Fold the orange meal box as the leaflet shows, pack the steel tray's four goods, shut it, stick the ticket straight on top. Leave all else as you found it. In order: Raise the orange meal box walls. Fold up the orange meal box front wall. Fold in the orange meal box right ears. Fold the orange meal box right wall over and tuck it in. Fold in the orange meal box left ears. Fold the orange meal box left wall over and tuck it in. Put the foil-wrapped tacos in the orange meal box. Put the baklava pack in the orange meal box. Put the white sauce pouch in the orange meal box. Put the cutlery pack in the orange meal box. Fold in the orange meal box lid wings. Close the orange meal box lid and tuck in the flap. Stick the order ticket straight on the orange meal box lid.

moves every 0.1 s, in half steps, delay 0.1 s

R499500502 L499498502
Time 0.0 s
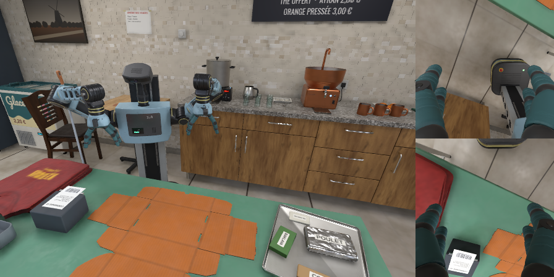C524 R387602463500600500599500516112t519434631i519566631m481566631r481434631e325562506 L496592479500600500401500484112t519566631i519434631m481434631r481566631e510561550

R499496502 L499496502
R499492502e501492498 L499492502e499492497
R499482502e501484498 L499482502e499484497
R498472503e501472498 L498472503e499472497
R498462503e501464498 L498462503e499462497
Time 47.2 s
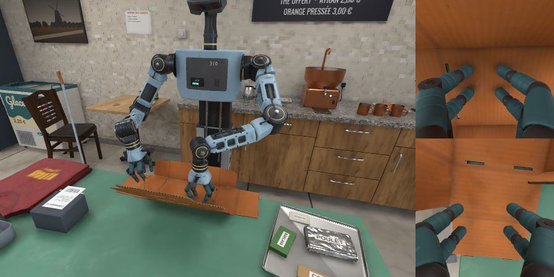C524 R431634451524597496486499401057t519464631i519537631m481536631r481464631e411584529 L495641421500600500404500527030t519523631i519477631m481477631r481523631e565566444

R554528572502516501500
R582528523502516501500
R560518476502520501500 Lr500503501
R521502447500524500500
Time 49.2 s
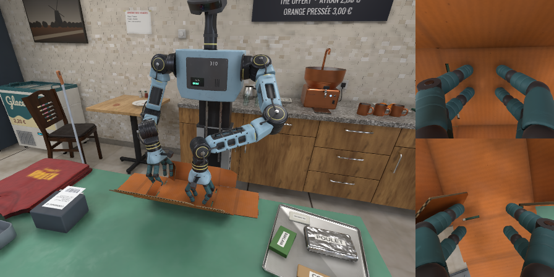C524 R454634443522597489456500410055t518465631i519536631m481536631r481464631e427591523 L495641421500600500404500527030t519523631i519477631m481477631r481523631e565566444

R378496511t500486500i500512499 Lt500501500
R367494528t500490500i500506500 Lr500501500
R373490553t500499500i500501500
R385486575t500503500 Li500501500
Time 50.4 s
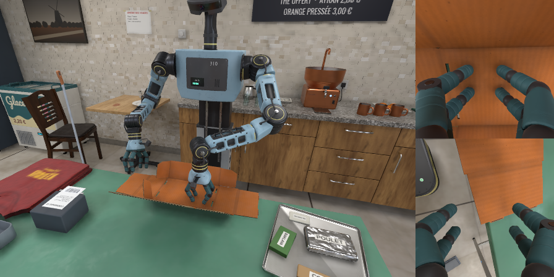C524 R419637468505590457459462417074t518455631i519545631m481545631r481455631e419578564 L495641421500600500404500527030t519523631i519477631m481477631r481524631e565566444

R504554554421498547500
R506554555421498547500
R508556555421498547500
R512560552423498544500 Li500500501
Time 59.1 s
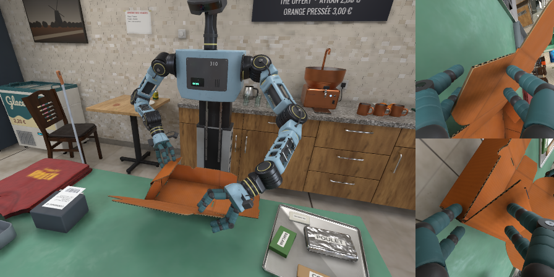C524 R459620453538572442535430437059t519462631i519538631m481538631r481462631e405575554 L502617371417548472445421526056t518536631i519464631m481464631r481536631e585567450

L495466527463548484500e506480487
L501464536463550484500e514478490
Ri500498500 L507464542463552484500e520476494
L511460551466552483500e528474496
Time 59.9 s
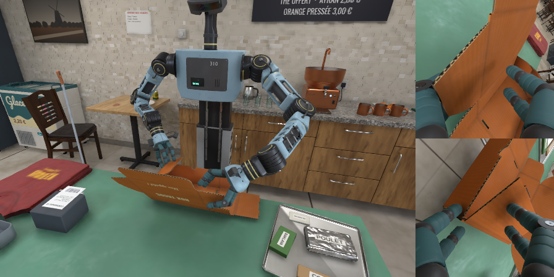C524 R459620453538572442535430437059t518462631i519537631m481538631r481462631e405575554 L503606385417556496461449577057t518536631i519464631m481464631r481536631e591560449

L530460608481550488500
L530472611481554488500
R502500501502500501500 L532482604482554491500
R505502496511500509500i500500501 L522490578487542494500
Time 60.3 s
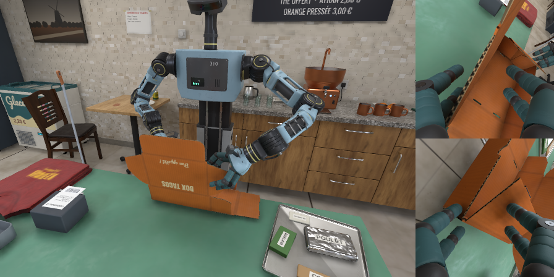C524 R459620453538572442535431437059t518462631i519537631m481538631r481462631e405575554 L508600403423563512483462591057t518536631i519464631m481463631r481536631e601555453

R510506492521500515500 L514494546492526497500
R512508489530500523500
R513510487536498525500i500499500
R510508487539498529500 L500500504m500502500
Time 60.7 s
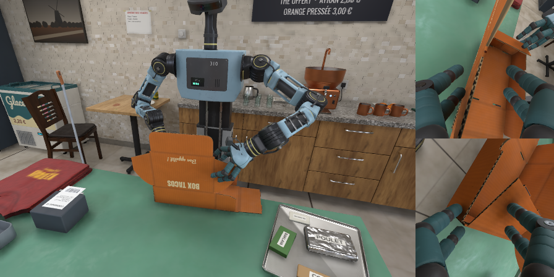C524 R460621452532580450540440430060t518462631i519538632m481538631r481462631e407579549 L510600409425564518493466594057t518536631i519464631m481463631r481536631e603554454

R508508491539500529500
R506506494528500522500
hold
hold
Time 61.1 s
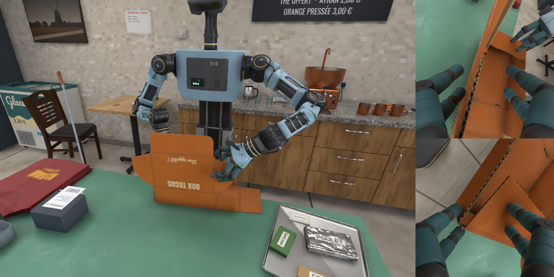C524 R461623450520592466547460421059t518462631i519537631m481538631r481462631e412585536 L510600409426564518493466594057t518536631i519464631m481464631r481536631e603554454

R499500502
Ri500501500
hold
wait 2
L524512496
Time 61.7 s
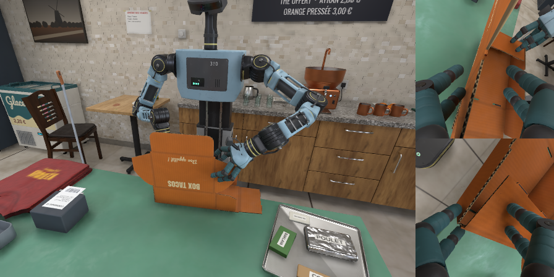C524 R461623450519593467548462421059t518462631i519537631m481538631r481462631e413585534 L510600409426564518493465594057t518536631i519464631m481464631r481536631e603554454

Ri500501500 L546526491
L565540482m500502501
L570544475m500500501e507498507
L554538458m500499500
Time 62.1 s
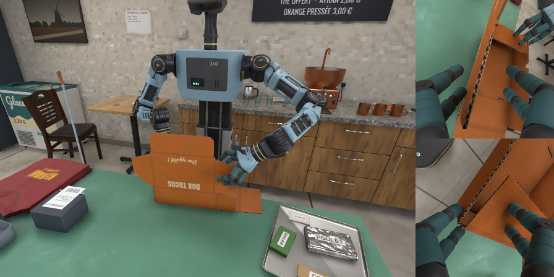C524 R461623451519593467548462421060t518462631i519538631m481538631r481462631e413585534 L517604407425564519494465594057t518536631i519464631m481465631r481536631e605554456

L534530441
L510520426
L495512421
L489506442
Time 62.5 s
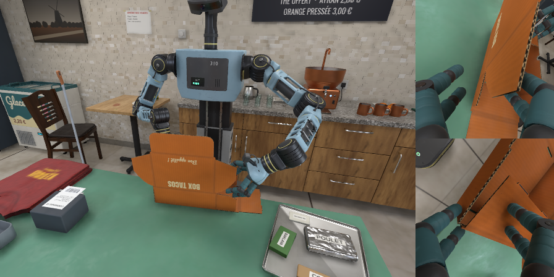C524 R461623450519593467548462421060t518462631i519538631m481538631r481462631e413585534 L522609398425564519494465593057t518536631i519464631m481464631r481536631e601556454

L499502467499500497500t500503500i500497500m500497500r500503500
L546502491495502492500
L592502510488504485500
Ri500497500 L608508553479512470500
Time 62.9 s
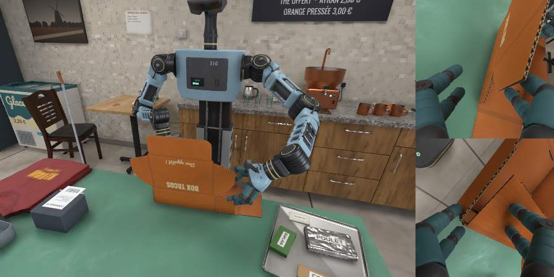C524 R461623450519593467548462421063t518462631i519541631m481538631r481462631e413585534 L527610392427566518494467594062t518539631i519462631m481462631r481538631e598556451

L590514601471520456500
L548518638467528444500
Ri500496500 L505522654465532438500
L444522632468536438500
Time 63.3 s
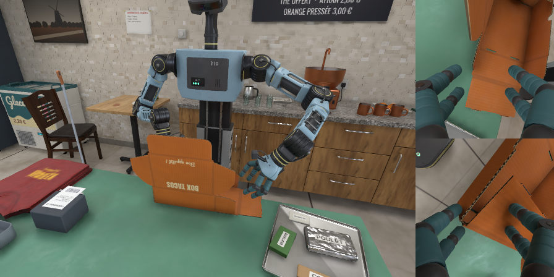C524 R462623450519593467548462421062t518462631i519540631m481538631r481462631e413585534 L538612406446583514497482598062t518539631i519461631m481461631r481539631e610549458

Ri500495499 L390520601468536438500e438532448
L350518567471538437500e372560406
L332518546472536438500
Ri500496500 L335532539478528449500
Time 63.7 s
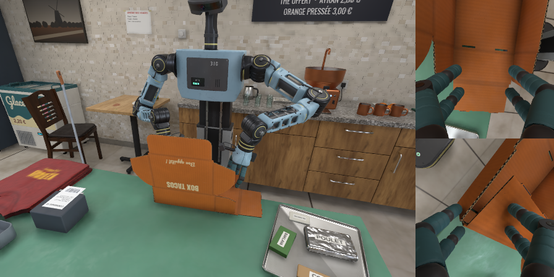C524 R462623450519593467548462421060t518462631i519538630m481538631r481462631e413585534 L523617422479598507514496599063t518540631i519461631m481461631r481539631e605551455

L349554535485520463500
L385594530
Ri500497501 L424622524
L462614516497502498500
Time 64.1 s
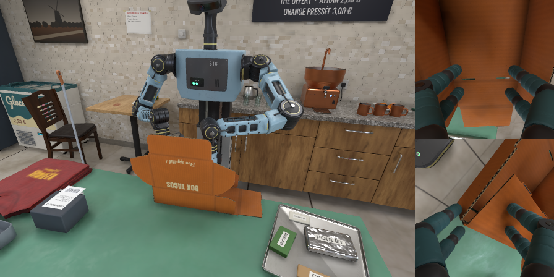C524 R461623450519593467548462421060t518462631i519538630m481538631r481462631e413585534 L501627426500600501524499597063t518540631i519461631m481461631r481539631e578561443

L485584509
Ri500498500 L497556505
Ri500498500 L501540503
L502526501
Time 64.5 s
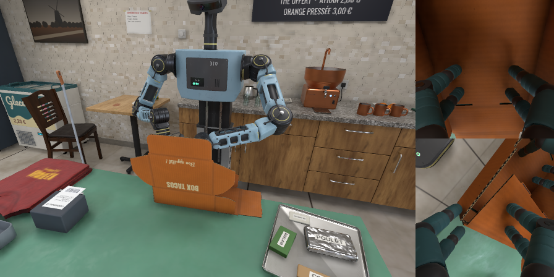C524 R461623450519593467548462421059t518462631i519537631m481538631r481462631e413585534 L498640427501600500524500597063t518540631i519461631m481461631r481539631e570567446

Ri500499500
Lt500499500
hold
hold
R507500493499484502500
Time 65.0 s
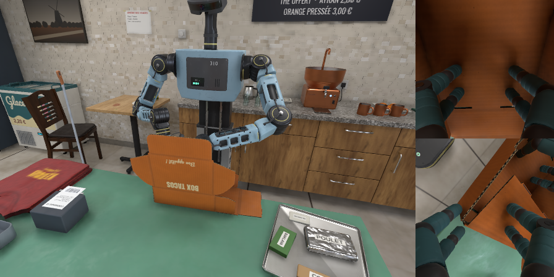C524 R461623451519593467548462421059t518462631i519537631m481538631r481462631e413585534 L498641427500600500524500597062t518540631i519461631m481461631r481539631e570568446

R510502487498468503500
R510502492497450505500i500500501 Li500499500m500499500
R506502499496440507500i500501500 Lt500499501
R500504504496436507500 Lr500500501
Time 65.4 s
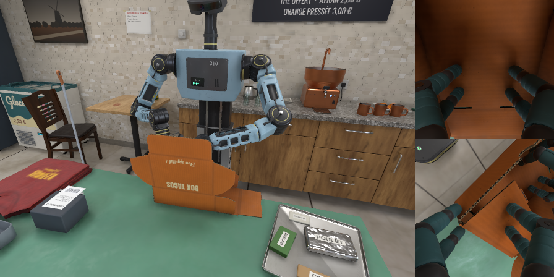C524 R463623450523593470561462430060t518461631i519537631m481538631r481462631e412584531 L498641427500600500524500597062t518540631i519461631m481461631r481539631e570568446

R497504505493434507500
R494504506493432507500i500499500
R493506503492432509500i500498500 Lt500498500
R495508490490438513500
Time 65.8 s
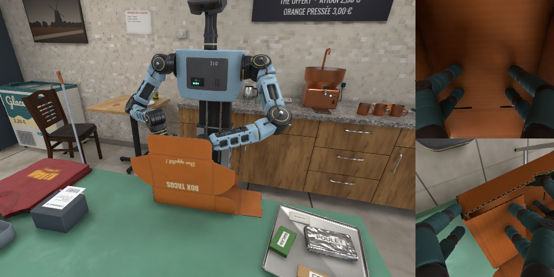C524 R462624451529593476583463458062t518462631i519540631m481538631r481462631e406581528 L498641427500600500524500597062t518540631i519461631m481461631r481539631e570568446

R495512474489448517500i500497500
R494512456491466518500
R494510449494482517500i500496500 Li500499501m500499501
R496508457496494514500i500496500
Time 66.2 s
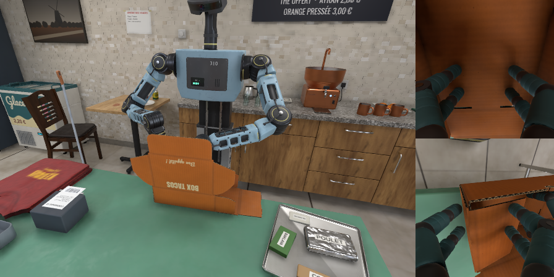C524 R461626446527594479594470484062t518462631i519540631m481538631r481462631e405579521 L498641427500600500524500597062t518539631i519461631m481461631r481539631e570568446

Ri500496500
Ri500496500 L502514501t501498500r500501500
Ri500496500
R498500499 Li500498500
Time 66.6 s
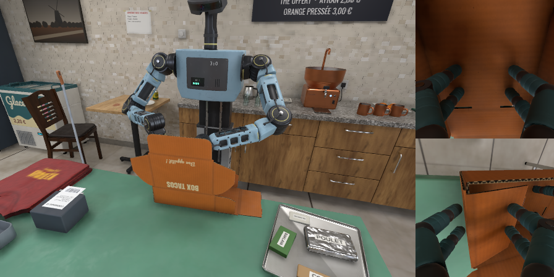C524 R461626443524595478595473486060t518462631i519538631m481538631r481462631e406580518 L498641427500600500524500597062t519539631i519461631m481461631r481539631e570568446

hold
R498502499t500501500m500499500r500501500
R499512497503504514500t500507499i500489499m500490499r500510499
R499520497505506526500t500513498i500480497m500480497r500520497
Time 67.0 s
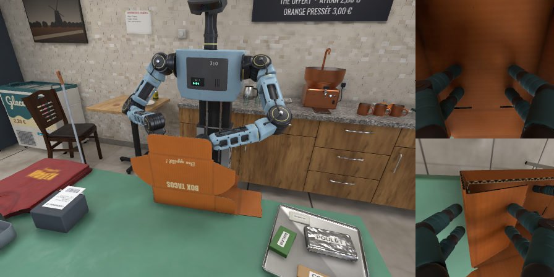C524 R461626443523595478595473485060t518462631i519538631m481538631r481462631e406580518 L498641428500600500524500597062t519539631i519461631m481461631r481539631e570568446

R500528496509508539500t500517497i500473495m500474494r500526495 Lm500499500
R500528496509508543500t500508499i500483498m500488498r500514498
R502530497511508547500i500491498r500509498 Lt500499501r500502501
R503530495510508549500t500501500i500498499r500505499
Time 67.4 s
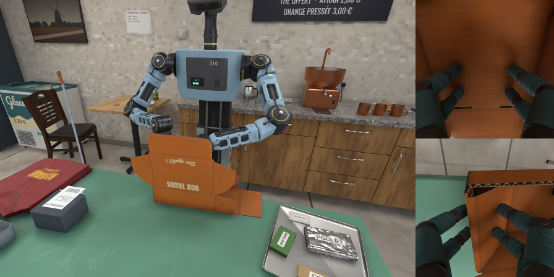C524 R460630442504598481598492480032t518474629i519523629m481518628r481475629e410581513 L498641428500600500524500597062t519539631i519461631m481461631r481539631e570568446

R503528495511508551500t500499500i500502500m500501500r500501500 Lm500499500
R500524496511508551500t500500501i500501502m500501502r500501501
R497518498510508541500t500507500i500490499m500491499r500511499
R494512499507506530500t500515497i500479494m500481494r500522494 Lr500502500
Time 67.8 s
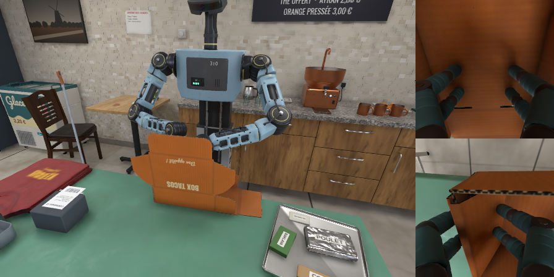C524 R459634442477596487595520477033t518474630i519523629m481519629r481475630e418582505 L498641427500600500524500597062t519539631i519461631m481461631r481539631e570568446

R493508500503504518500t500519494i500472488m500474488r500529488 Lt500499500
R494504501i500478490
R494502501m500480490 Lm500498500
R499500502t500515495i500486495m500482492r500525489
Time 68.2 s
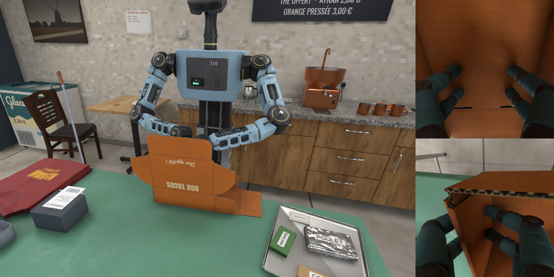C524 R457635442466594490592531475004t518485628i519505624m481506625r481485628e422582501 L498641427500600500524500597062t519539631i519461631m481461631r481539631e570568446

R496500502500498496500t500515495i500489496m500484493r500525489
R496500502498498492500
R493500503497498489500i500488494m500483491r500524487
R493500503498498487500i500486493m500482490r500524487
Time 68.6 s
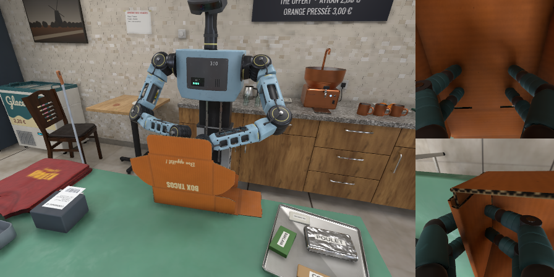C524 R457635442468594489593528475004t518486628i519506626m481507627r481487629e421582502 L498641427500600500524500597062t519539631i519461631m481461631r481539631e570568446

R491500504498498487500m500481489
R491500504498498487500 Lt499498500
R491502504
hold
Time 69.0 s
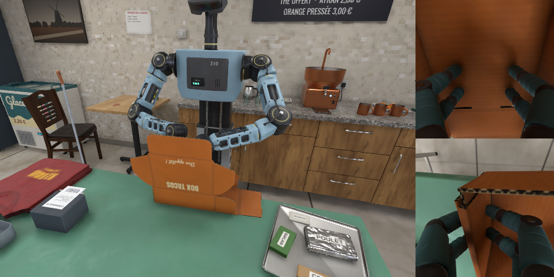C524 R457634442475596488595522476004t518487628i519507627m481508627r481488628e418582504 L498641427500600500524500597062t519539631i519461631m481461631r481539631e570568446

hold
R493502503t500511495i500483492m500479488r500522488
R493502503500500500500
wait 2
R493508503t500509496i500485493m500482491r500519490 Lt500499500m500498501
R496512502t500507497i500489495m500485493r500516492
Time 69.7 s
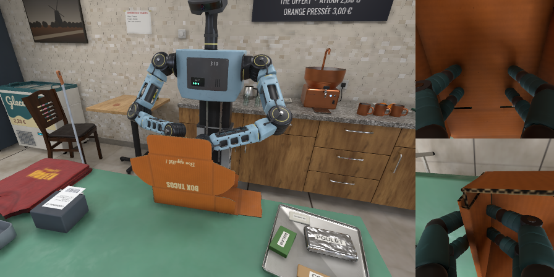C524 R456634442476596487595520476004t518488628i519508627m481508628r481489628e417582505 L498641427500600500524500597062t518539631i519461631m481461631r481539631e570568446

R496518502t500505498i500492497m500488495r500513494
R496522502t500504499i500494498m500490496r500511495
Rt500503499i500496499m500491496r500510495
R496520502t500502499i500495498m500493497r500507497 Lr500503500
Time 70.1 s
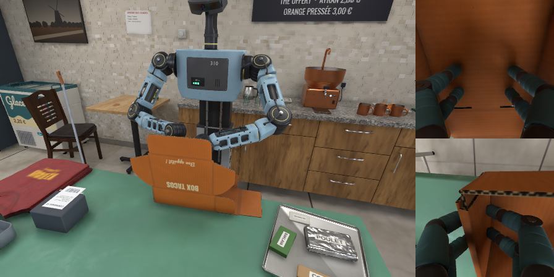C524 R457635442476596487595520476005t518487628i519508627m481508628r481488628e417582505 L498641428500600500524500597062t518538631i519460631m481461631r481538631e569568446

Rt500501499i500499499m500498499r500503499 Li500499500
Rt500499500i500501500m500502501r500500501 Lt501500500
Rt500498500i500504501m500504501r500498500
Rm500503501 Lm500498500r500503501
